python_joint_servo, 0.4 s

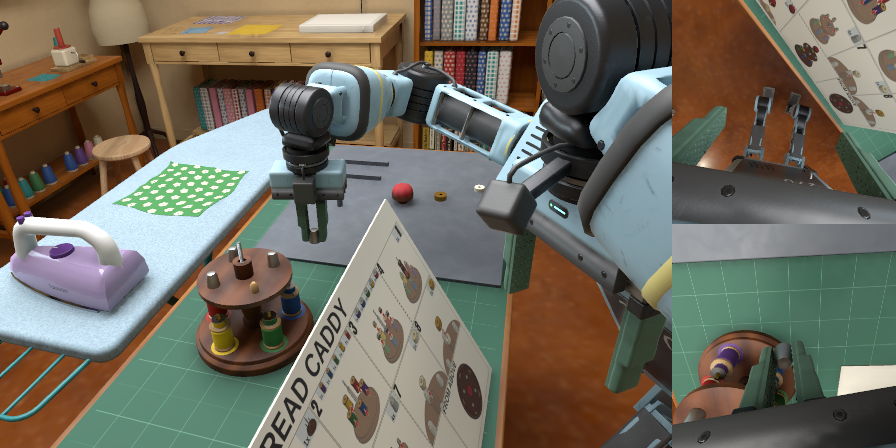R joints -27 105 73 111 102 -100 -27, 435 -417 133, 0 -1 -100, -89 46 0, 17. L joints 143 18 -64 102 -59 115 -83, 362 53 299, 0 0 -100, 0 -100 0, 110. Torso joints 356. Base. Camera 618 301 592, -25 -82 -52, -94 33 -7
right.servo_j([-0.472, 1.829, 1.270, 1.934, 1.783, -1.753, -0.479])
right.gripper.move(0.017)
left.servo_j([2.504, 0.310, -1.123, 1.786, -1.029, 1.999, -1.455])
left.gripper.move(0.110)
torso.move(0.356)
base.move(0.000, 0.000, 0.000)

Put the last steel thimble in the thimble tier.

right.servo_j([-0.479, 2.133, 1.268, 1.677, 1.869, -1.713, -0.453])
right.gripper.move(0.015)
